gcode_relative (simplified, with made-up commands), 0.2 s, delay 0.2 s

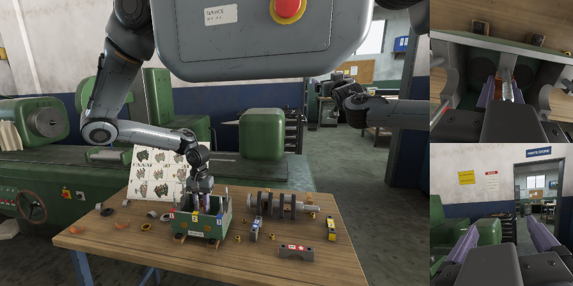R 526 -207 1339, 97 14 21, 12 -99 11, 94. L 256 241 899, 0 0 -100, 1 -100 0, 26. Base. Camera -451 -59 1370, 91 30 -28, 30 -95 -5

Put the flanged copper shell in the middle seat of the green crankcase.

T2 G91 G1 X0.0 Y0.0 Z0.0 A0.0 B0.0 C0.0 S40.5
